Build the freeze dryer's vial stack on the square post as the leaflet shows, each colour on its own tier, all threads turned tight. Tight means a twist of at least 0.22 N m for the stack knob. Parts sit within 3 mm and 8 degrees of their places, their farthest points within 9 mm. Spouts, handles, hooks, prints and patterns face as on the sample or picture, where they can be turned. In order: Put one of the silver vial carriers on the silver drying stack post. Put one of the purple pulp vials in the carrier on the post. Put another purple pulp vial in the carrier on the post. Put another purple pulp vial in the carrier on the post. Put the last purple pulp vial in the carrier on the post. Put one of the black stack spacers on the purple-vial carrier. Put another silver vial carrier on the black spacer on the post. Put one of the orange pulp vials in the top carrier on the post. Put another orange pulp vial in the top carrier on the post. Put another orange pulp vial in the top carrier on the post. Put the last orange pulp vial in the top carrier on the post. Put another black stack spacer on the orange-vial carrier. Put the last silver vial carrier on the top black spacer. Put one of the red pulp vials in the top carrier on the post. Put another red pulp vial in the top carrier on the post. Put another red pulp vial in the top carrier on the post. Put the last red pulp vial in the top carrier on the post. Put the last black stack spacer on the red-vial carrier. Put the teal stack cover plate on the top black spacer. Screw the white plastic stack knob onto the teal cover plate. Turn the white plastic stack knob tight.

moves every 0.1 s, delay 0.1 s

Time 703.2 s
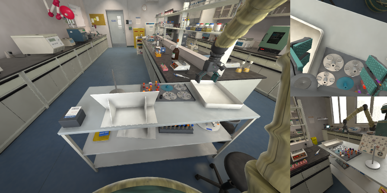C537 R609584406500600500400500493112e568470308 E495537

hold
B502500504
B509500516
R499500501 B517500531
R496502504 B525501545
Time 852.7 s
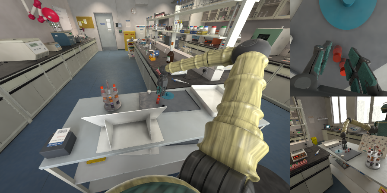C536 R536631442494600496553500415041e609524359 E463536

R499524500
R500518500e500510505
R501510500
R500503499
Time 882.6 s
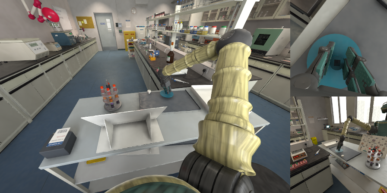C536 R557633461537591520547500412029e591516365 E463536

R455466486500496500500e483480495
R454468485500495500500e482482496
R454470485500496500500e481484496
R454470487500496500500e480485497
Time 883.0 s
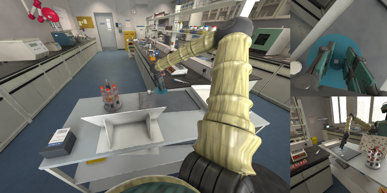C536 R538619455536591522552500415029e584507363 E463536

R455472487500495500500e480486497
R456473488499495500500e479485496
R456474487499496500500e478486496
R453471486500496500500e477485496
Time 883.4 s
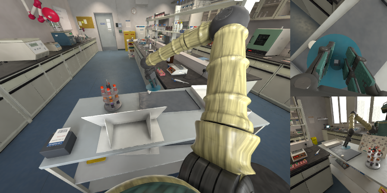C536 R518607450535591524558500418029e575500361 E463536

R452471485500495500500e476485495
R454472486500495501500e476486495
R455473487500496501500e476488495
R455472487500496500500e474488495
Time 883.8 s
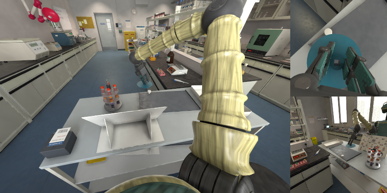C536 R498595445533591527563500423029e564493360 E463536

R454472486500495500500e473489494
R453471486500495500500e473489494
R454471486500495500500e473490494
R454472486500496500500e473491494
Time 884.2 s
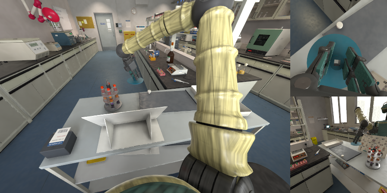C536 R478583439531590529569500427029e553488357 E463536

R454473487500496501500
R454473486500495500500
R453473486500495500500
R453475486500496500500e470495494
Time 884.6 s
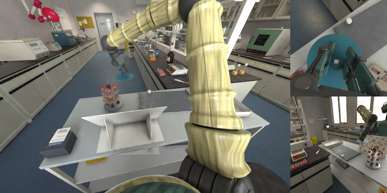C536 R458571433529590531573500432029e540484354 E463536

R452478486500496501500e469498495
R451485486500496501500e466500495
R452493485500496500500e465502496
R460506488501497500500e470505499
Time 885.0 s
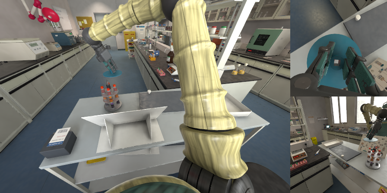C536 R437563428527591532577500436029e525483352 E463536

R472518492501498500500
R486522496
R495518498
R499509498
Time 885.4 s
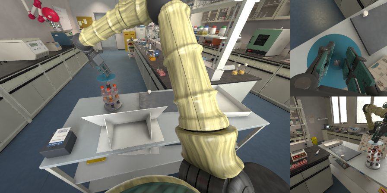C536 R426570425526590534579500438029e514485352 E463536

hold
hold
hold
R500503500
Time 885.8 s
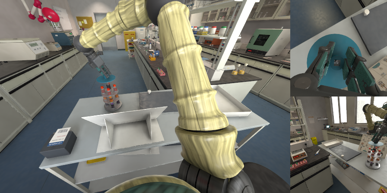C536 R426572424526590534579500439029e514486353 E463536

R500507500
R500510500
R500510500
R500511499
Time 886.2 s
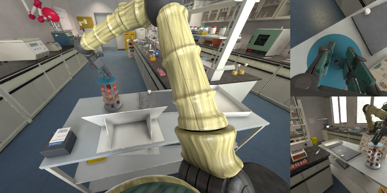C536 R426575425526590534579500438029e513487353 E463536

R500512499
R500515499e500506506
R500518500
R500518500
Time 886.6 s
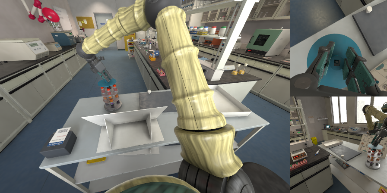C536 R426581425526590534579500439029e512488355 E463536

R500512499
R500505499500500501500
hold
hold
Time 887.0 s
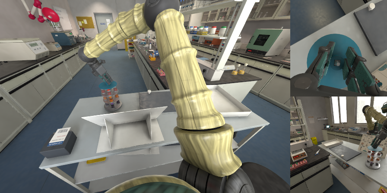C536 R426586425526591534579501438029e512490356 E463536

R499500499500500500515
hold
hold
R500500500
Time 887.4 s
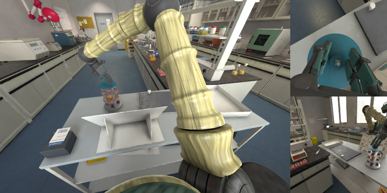C536 R426586425525591534579501438044e512490356 E463536

R500496500
R500489500
R503481501
R508474504499499500500
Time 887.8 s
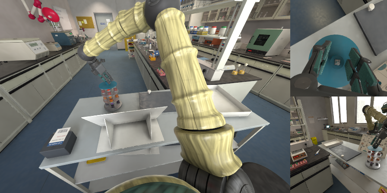C536 R426583425525591534579501439044e512489356 E463536

R517476510498498501500
R528487516497497502500e534500508
R536502520496496503500e540506515
R540514524496495503500e542511517
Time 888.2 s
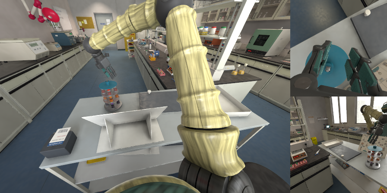C536 R435576430522592531581500441044e521488356 E463536

R540521523495494503500e541515517
R538524521495494503500e539518517
R537526521495495503500e538520517
R537529521495495503500e536521517
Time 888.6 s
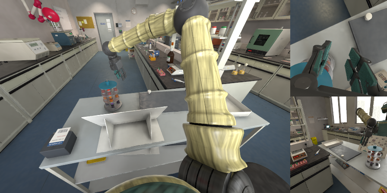C536 R452585440515595526586500448044e539494363 E463536

R537530521495494503508e534523516
R537529521495494502500e533524514
R536528521495495502500e531525513
R536528520495495503500e530526512
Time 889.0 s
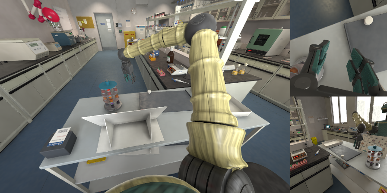C536 R469598449510598519590500456052e554504370 E463536

R536529520495494503500e529527511
R537529521494494502500e526528511
R537529521494495502500
R536529520495495502500
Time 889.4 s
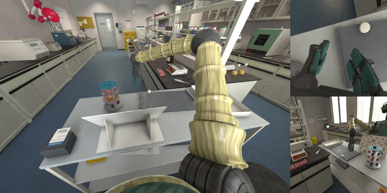C536 R485611458504599511593500464052e567516375 E463536

R536529520495494502500
R536529520495494501500
R534529519495495501500e513527508
R532528518496497501500e512526507
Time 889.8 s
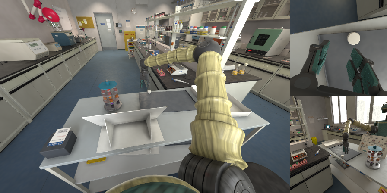C536 R501624467501600503596500472052e575527379 E463536

R526524514498498501500e509520505
R516517509
R507509504
hold
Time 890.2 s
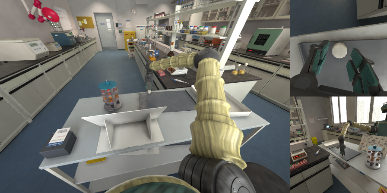C536 R511634472500600500597500475052e578536381 E463536

hold
hold
hold
R500506500
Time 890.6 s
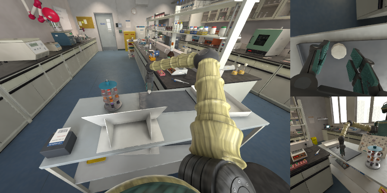C536 R511634473500600500597500475052e579536381 E463536

R499511499
R499515499
R499516499
R500513499
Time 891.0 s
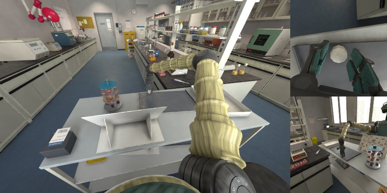C536 R511640473500600500597500475052e578538382 E463536

R500506499
R500501499
hold
R499500499500500500474
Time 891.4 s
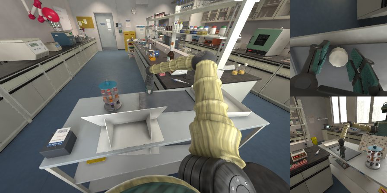C536 R511642472500600500597500475052e577539383 E463536

hold
hold
hold
R499495499
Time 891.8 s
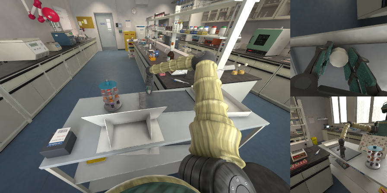C536 R511643472500600500597500475037e577539383 E463536

R499488499
R492479495500499500500
R482470489500498500500e498487496
R473466483500497499500e495484496
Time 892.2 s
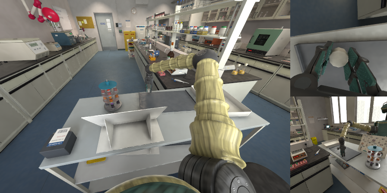C536 R509636471500600500597500475037e577537382 E463536

R467465481500495499500
R464465479500494500500
R464466479500494500500
R464468478499494500500
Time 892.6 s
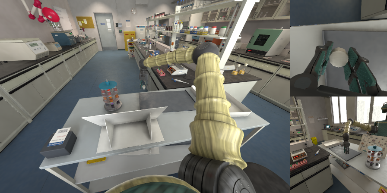C536 R495622463500600501598500483037e574529380 E463536

R463468478499494500500e486484496
R463468478500493500500e486485496
R464468478500493500500e484484495
R463469478500494500500e482484495
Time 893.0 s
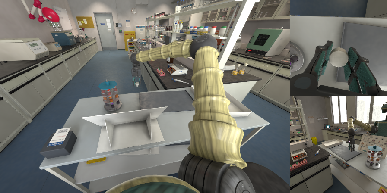C536 R479608454500600501600500492037e568521378 E463536

R462469477499494500500
R462469478499493500500
R463469478500493500500
R464469478500494501500
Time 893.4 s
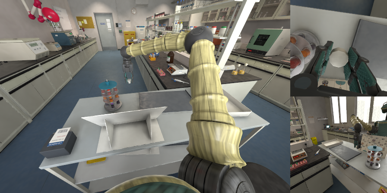C536 R463595445501600500600499502037e559514376 E463536

R464469478500494501500e479487495
R463469478500494500500e477488495
R462471478500494500500e474488494
R461472477500494500500e473488493
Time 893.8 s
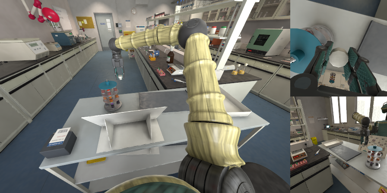C536 R446581435500600500599500511037e549507373 E463536

R460474476500493500500e472489493
R463480477500494500500e472491494
R467489480e476495496
R476499486500499500500e482498498
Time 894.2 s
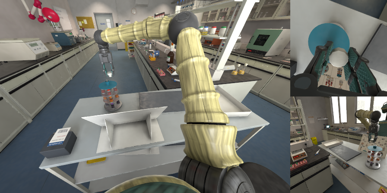C536 R430571426501600501598499520037e537502370 E463536

R486507492
R494509497
hold
hold
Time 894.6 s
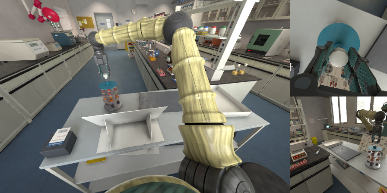C536 R424574423501600501598499521037e531502370 E463536

hold
R500502498500499500500
R500505498
R500506499
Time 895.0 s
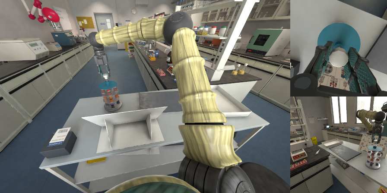C536 R424574422500600501598499521037e532503370 E463536

R500505500
R500504499
R500504499
hold
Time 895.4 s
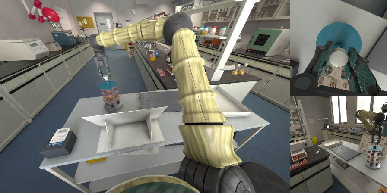C536 R424577422500600501598499522037e532503371 E463536

hold
R499498500
R499495499
hold
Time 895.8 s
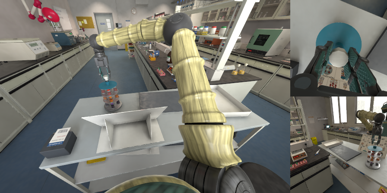C536 R424577423500600500598499522037e532503371 E463536

R500500499
R500503500
R500504500
hold
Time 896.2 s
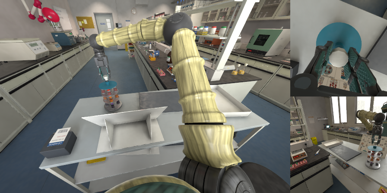C536 R424577422501600501598499522037e532503371 E463536

hold
hold
R500501500
R500504500
R500504500
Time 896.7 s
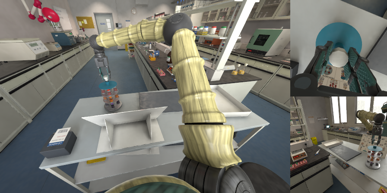C536 R424578423500600501598499522037e532503371 E463536

R500503500500504500500
R500501499500522500500
R499500499500541500500
R499500499500550500500e491485488
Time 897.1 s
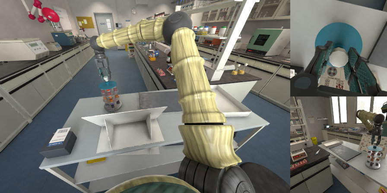C536 R424579423500600500600500499037e531503370 E463536

R499500499500551500500
R500500499500551500500
R500501499500552500500
R500501499500552500500e486485484
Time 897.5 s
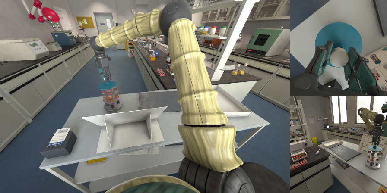C536 R424579423500600500571500430037e526495364 E463536

R500501499500552499500
R500501499500552499500
R500501499500551499500
R500501499500551499500e481486481
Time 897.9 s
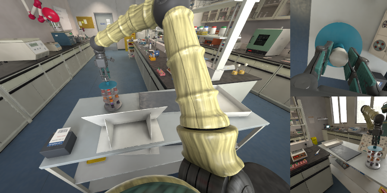C536 R425579423500600500501500400037e519488356 E463536

R500501499500551499500
R500501499500552500500
R500501498500551499500
R499501498499551499500
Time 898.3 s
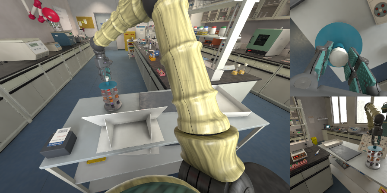C536 R425579423500600501431500428037e510482348 E463536

R499501498499552500500
R499501498500552499500e474495479
R500501498500551499500
R500501499499551500500
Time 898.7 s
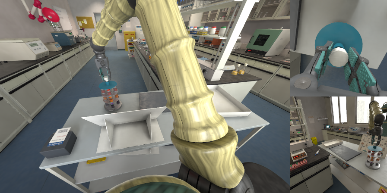C536 R425579423500600501400500497037e499479338 E463536

R499501499499552500500
R499501498500551500500
R499501499500551500500
R499501499500552499500
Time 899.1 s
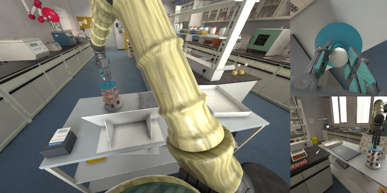C536 R425579423500600500427500568037e486478329 E463536

R499501499500551499500
R499501499500551500500
R499501499500548499500
R499501499500530499500
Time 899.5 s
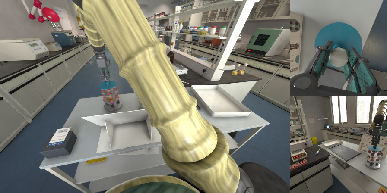C536 R425579423500600501495499600037e473481320 E463536

R499501499500510500500
hold
hold
R499501499500500500515
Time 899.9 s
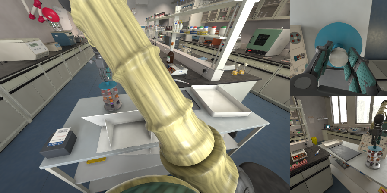C536 R425579423500600501512499599037e468483317 E463536

hold
hold
hold
R501499500499488500500
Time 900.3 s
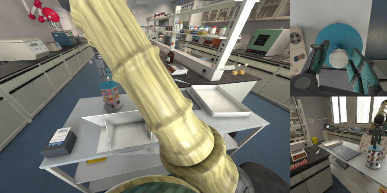C536 R424579422500600501513499599052e469483317 E463536

R500499500499467500500
R500499500500453500500e529490518
R501499500500449500500
R501499499500448500500
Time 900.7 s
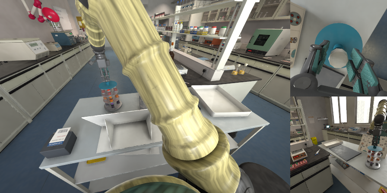C536 R424579422500600500462500592052e476480322 E463536

R499500500500448501500
R499500500500448501500
R500500500500448500500
R501499499500448500500
